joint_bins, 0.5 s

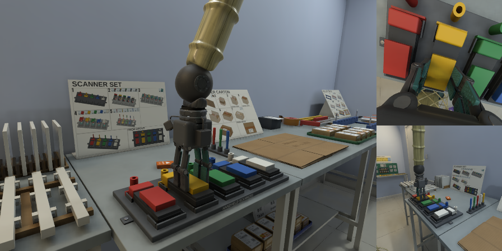R joints 136 1 25 126 -54 -22 77, 549 -34 66, 0 0 -100, -11 -99 0, 49. Torso joints 634. Base. Camera 187 332 297, 71 -68 -19, -69 -72 2

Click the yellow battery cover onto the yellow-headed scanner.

125 125 126 127 127 132 129 137 128 128 128 128
